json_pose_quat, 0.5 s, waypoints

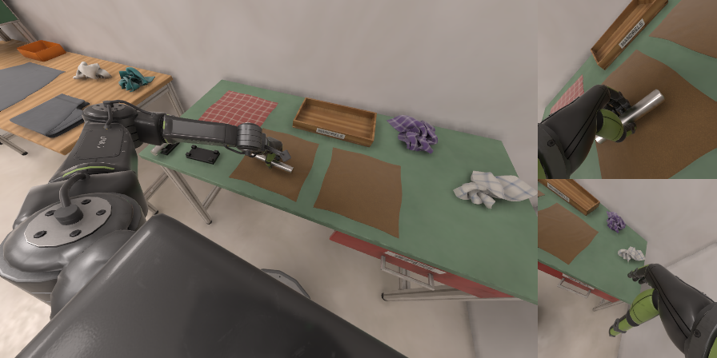R 292 -422 1116, 0 0 -100, 100 0 0, 96, tips 15 -12 123, 21 106 124, 4 106 125, -13 107 122, -28 104 102. L 475 224 875, -1 1 -100, -100 7 1, 21, tips 15 -31 124, 21 -68 124, 4 -66 126, -13 -67 122, -28 -66 109. Base. Head 28 55. Camera 86 34 1392, 50 27 -82, 47 -88 0
{"right": {"position": [0.292, -0.422, 1.116], "rotation": [0.001, -0.707, -0.707, 0.000], "gripper": 0.096, "thumb": [0.015, -0.012, 0.123], "index": [0.021, 0.106, 0.124], "middle": [0.004, 0.106, 0.125], "ring": [-0.013, 0.107, 0.122], "little": [-0.028, 0.104, 0.102]}, "left": {"position": [0.475, 0.224, 0.875], "rotation": [0.000, 0.681, -0.732, -0.006], "gripper": 0.021, "thumb": [0.015, -0.031, 0.124], "index": [0.021, -0.068, 0.124], "middle": [0.004, -0.066, 0.126], "ring": [-0.013, -0.067, 0.122], "little": [-0.028, -0.066, 0.109]}, "base": [0.000, 0.000, 0.000], "head": [0.487, 0.961]}

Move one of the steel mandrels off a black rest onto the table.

{"right": {"rotation": [0.000, -0.707, -0.707, 0.000]}, "left": {"position": [0.475, 0.221, 0.875], "rotation": [-0.001, 0.681, -0.732, -0.005], "gripper": 0.005, "thumb": [0.013, -0.056, 0.115], "index": [0.021, -0.059, 0.122], "middle": [0.005, -0.054, 0.121], "ring": [-0.012, -0.061, 0.120]}}
